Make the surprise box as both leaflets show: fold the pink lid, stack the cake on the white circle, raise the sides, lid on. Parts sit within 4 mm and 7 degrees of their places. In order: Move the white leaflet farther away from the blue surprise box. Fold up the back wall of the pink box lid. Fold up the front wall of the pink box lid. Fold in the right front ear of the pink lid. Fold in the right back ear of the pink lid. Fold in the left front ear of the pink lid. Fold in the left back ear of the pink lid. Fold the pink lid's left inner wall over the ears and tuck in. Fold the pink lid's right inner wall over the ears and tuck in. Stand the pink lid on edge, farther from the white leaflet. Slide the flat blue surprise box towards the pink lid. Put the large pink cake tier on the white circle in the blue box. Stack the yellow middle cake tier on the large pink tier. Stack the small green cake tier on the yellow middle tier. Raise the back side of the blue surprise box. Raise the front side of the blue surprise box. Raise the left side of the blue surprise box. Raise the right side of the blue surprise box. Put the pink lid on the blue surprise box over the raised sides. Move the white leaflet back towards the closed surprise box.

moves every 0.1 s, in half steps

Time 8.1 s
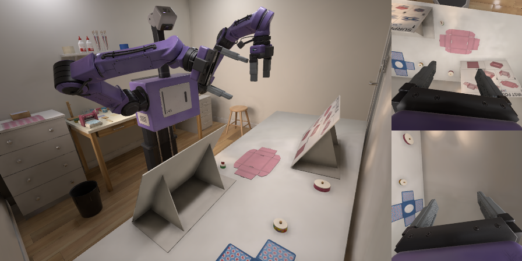C522 R530522387585536461537407493094e401513408 L566536463500600500571500571094e542490543

R564486514539476438500e515524484
R557498530544468445500e515526484
R548508545548458455500e515526484
R538520556551452466500e518526484
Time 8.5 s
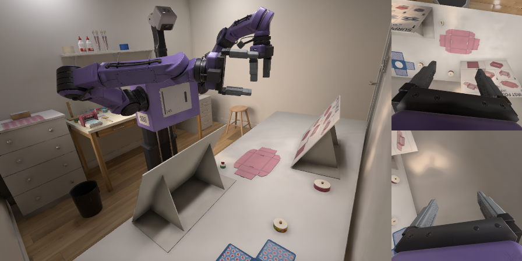C522 R541521391597513481507404473094e404517405 L566536463500600500571500571094e542490543

R528526557552448477500e521520487
R523530557549446489500e528512491
R519536562545442502500e538500495
R513540570541438515500e547490500
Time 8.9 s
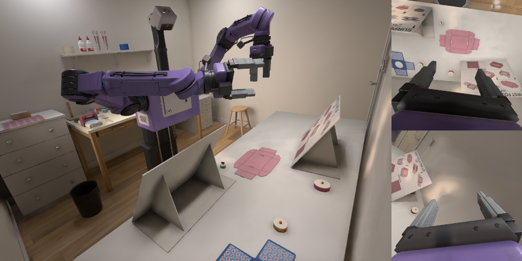C522 R545526400599504514511415448094e408519403 L566536463500600500571500571094e542490543

R505546576537438527500e552482506
R492554575532438539500e555480509
R476564568527442550500e555478511
R462574558521446562500e556480514
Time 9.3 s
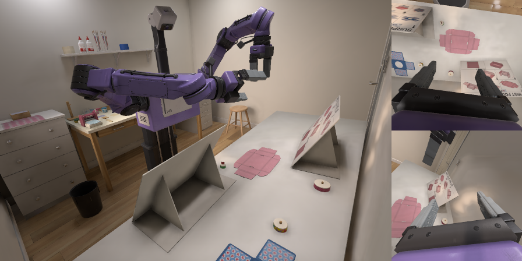C522 R545534413585515550546433442094e417516404 L566536463500600500571500571094e542490543

R450580544514452569500e554480516
R441582530509460575500e553482517
R432582516502466579500e551482519
R425578500495472584500e549484519
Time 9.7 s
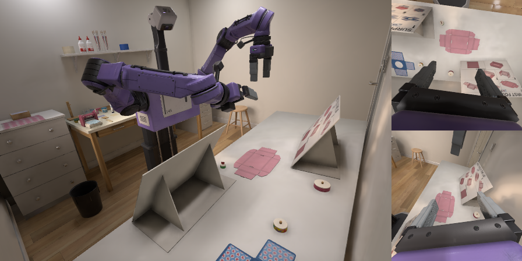C522 R536548419558541571581464454094e426513407 L566536463500600500571500571094e542490543

R422572486488478582500e549486519
R420564474482486582500e546488519
R418556464478490578500e542490520
R421544455474494574500e539490520
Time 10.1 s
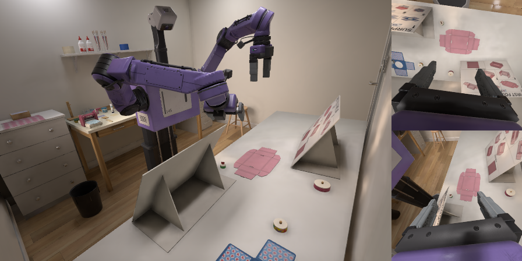C522 R522560415524567571593505464094e433511410 L566536463500600500571500571094e542490543

R424534450469498570500e537490519
R429524447466500564500e534492519
R435514446466502559500e532492519
R441506446466504553500e529494516
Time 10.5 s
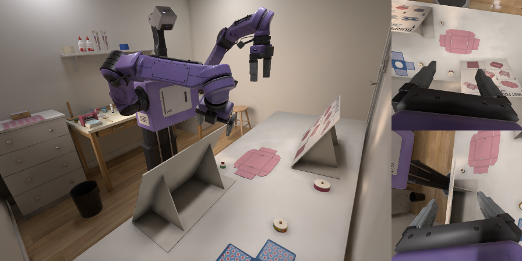C522 R510565407494582557586534461094e439509413 L566536463500600500571500571094e542490543

R448500448467504546500e526494516
R455496452470504540500e523496514
R464494457473504535500e520500511
R471492464477504527500
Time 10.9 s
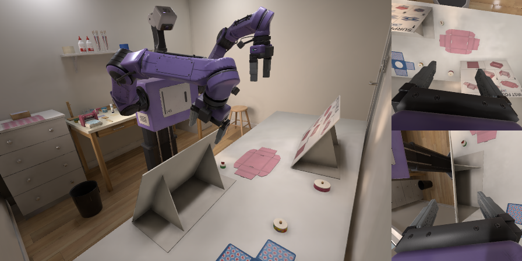C522 R501565398474587543574546451094e443509415 L566536463500600500571500571094e542490543

R475492471479502522500
R482492478485502516500
R488494486490500510500
hold
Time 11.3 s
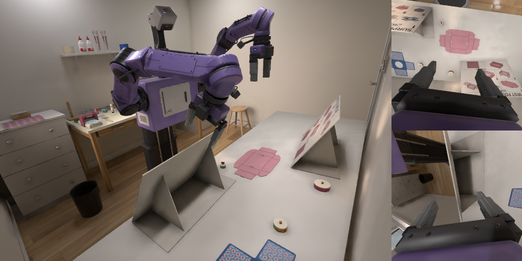C522 R498564394465587535568549446094e445508417 L566536463500600500571500571094e542490543

hold
hold
R493514504499500499475
R486530512497500500460
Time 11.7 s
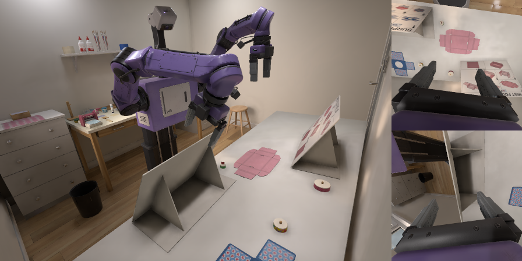C522 R497564394464587534568549445080e445508417 L566536463500600500571500571094e542490543

R475554520497500500460e472490492
R470568526
R470570526
R475560523
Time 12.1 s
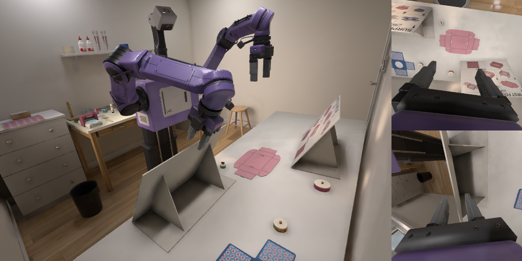C522 R493573397464587533568549445040e440506415 L566536463500600500571500571094e542490543

R482544516
R488530510
hold
R497506503
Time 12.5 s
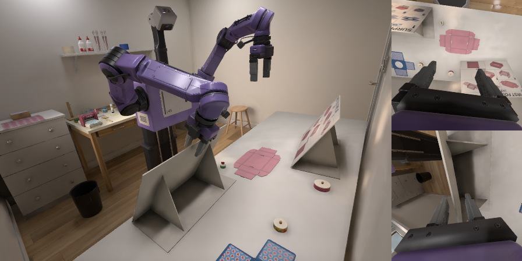C522 R490581400464587533568549445040e437507414 L566536463500600500571500571094e542490543

hold
R499500501500500500482
hold
hold
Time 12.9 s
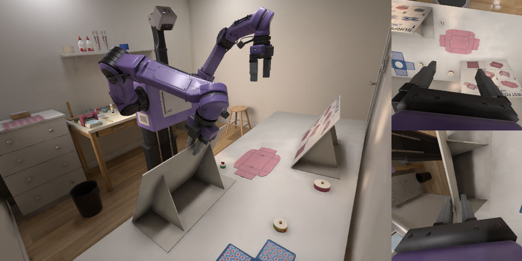C522 R490581400464587533568549445022e437507414 L566536463500600500571500571094e542490543

hold
R501500501500500500487
hold
hold
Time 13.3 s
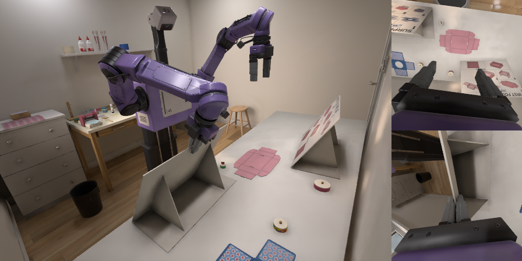C522 R490581400464587533568548445008e437507414 L566535463500600500571500571094e542490543

R501500499500500500492
hold
hold
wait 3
R500492500
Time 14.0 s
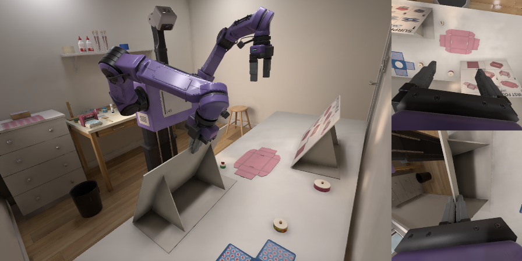C522 R490581400464587533568549445007e437507414 L566536463500600500571500571094e542490543

R500482500
R500468500
R499458499e493490504
R490458490
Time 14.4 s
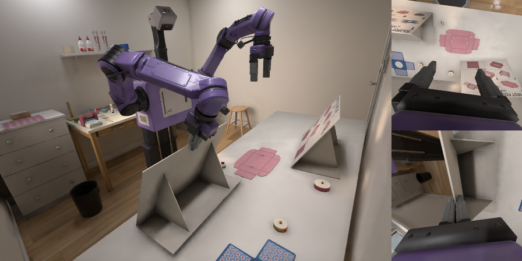C522 R490577400464588532568548445007e436505415 L566536463500600500571500571094e542490543

R480466478501496501500
R461470451501488501500
R446470429501476501500
R437470415500468500500e471508484
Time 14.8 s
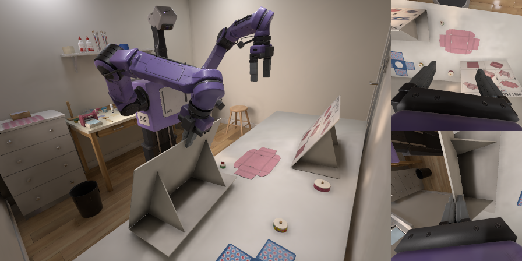C522 R485571393462587531571549449007e433504415 L566536463500600500571500571094e542490543

R437476410500462500500e471514481
R440482412500460500500e473518479
R444486414501456501500e475520479
R448490415501456501500e475524479
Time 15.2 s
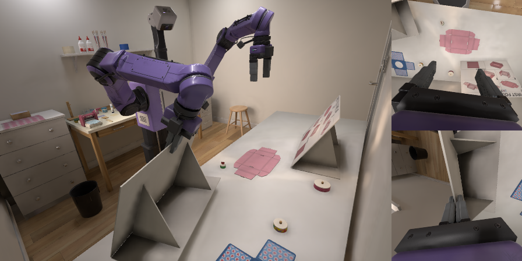C522 R474568378456588521581548468007e428507411 L566536463500600500571500571094e542490543

R450492416500456503500
R451496418500456500500
R453496419500456500500
R456498422500456500500
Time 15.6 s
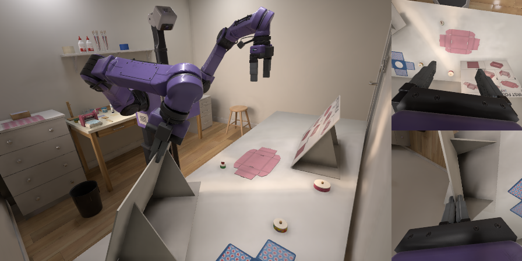C522 R466567363453588508587548491007e424511408 L566536463500600500571500571094e542490543

R457500423500456503500e470536477
R458500422500456503500
R460502423501456501500
R460504423501456501500
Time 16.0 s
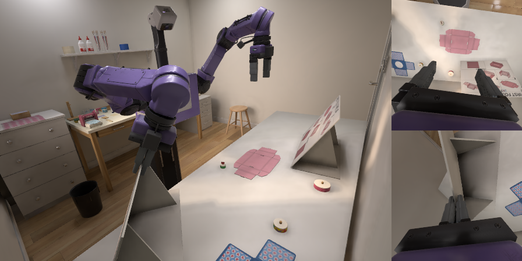C522 R458567350452587495586549514007e418517404 L566536463500600500571500571094e542489543

R461506425500456500500
R464508424500454500500
R466510426500454500500e470542485
R468512426499454501500
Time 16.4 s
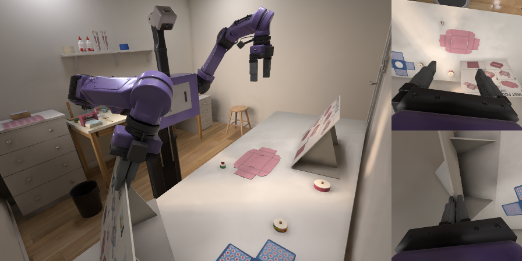C522 R453568338455588484581548534007e413524401 L566536463500600500571500571094e542490543

R468516426499456501500
R473522424499456501500
R476528427499456501500
R484532438499464501500
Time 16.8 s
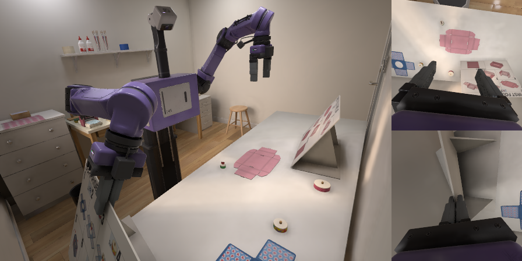C522 R447573324462588471567548557007e409530399 L566536463500600500571500571094e542490543

R493536455499474501500
R499532475
R504528490500492500500
R503520500
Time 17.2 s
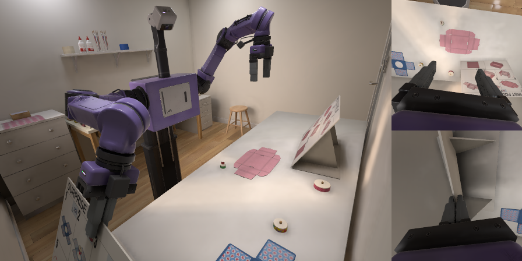C522 R445578317465587466560549564007e408533399 L566536463500600500571500571094e542490543

R501514501501498501500
R499510501
hold
hold
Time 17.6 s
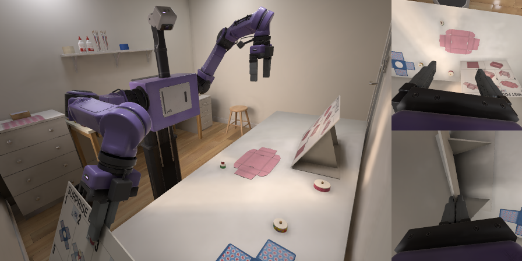C522 R446580318466587465559549564007e408533399 L566536463500600500571500571094e542490543

hold
R500500500
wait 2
R500502500501502501523
R500500500501502501540
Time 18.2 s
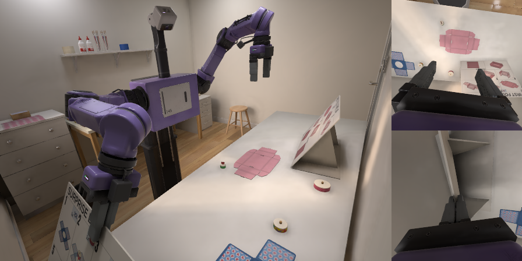C522 R446581318466587465559549564015e408533399 L566536463500600500571500571094e542490543

R504492504501500501535
R510476510
R517454519500500500500e503488503
R525434526e507480504
